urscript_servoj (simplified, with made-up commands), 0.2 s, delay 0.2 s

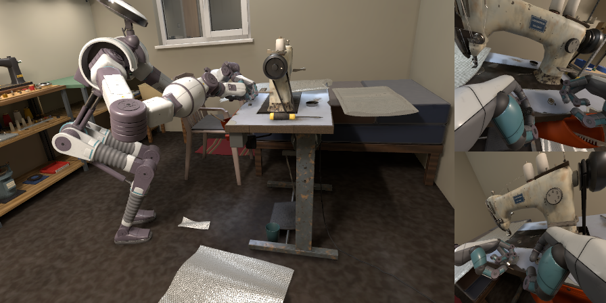R joints 81 68 -52 132 35 -41 101, 701 -138 797, 23 73 -64, 97 -21 11, 4, tips 24 41 133, 27 76 135, 9 54 93. L joints 77 27 -34 109 64 -69 46, 740 -51 765, -26 -67 -70, -95 32 4, 7, tips 25 -39 133, 26 -77 134, 9 -55 79. Torso joints 215. Base. Camera 522 -1602 1132, 6 92 -39, 99 -10 -8
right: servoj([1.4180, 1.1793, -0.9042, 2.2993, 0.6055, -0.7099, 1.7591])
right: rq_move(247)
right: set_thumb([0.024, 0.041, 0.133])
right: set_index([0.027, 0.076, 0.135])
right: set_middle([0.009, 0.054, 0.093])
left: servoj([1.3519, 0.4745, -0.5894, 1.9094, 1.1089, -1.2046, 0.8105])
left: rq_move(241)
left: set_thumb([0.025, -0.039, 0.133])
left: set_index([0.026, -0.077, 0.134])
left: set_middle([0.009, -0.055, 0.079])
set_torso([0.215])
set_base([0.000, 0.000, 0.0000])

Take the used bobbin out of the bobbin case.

right: servoj([1.3849, 1.1033, -0.8912, 2.3008, 0.4909, -0.7754, 1.8118])
right: set_thumb([0.024, 0.042, 0.133])
left: servoj([1.3522, 0.4744, -0.5899, 1.9092, 1.1075, -1.2048, 0.8114])
left: rq_move(255)
left: set_thumb([0.026, -0.049, 0.129])
left: set_index([0.028, -0.068, 0.130])
set_base([0.000, 0.000, 0.0004])
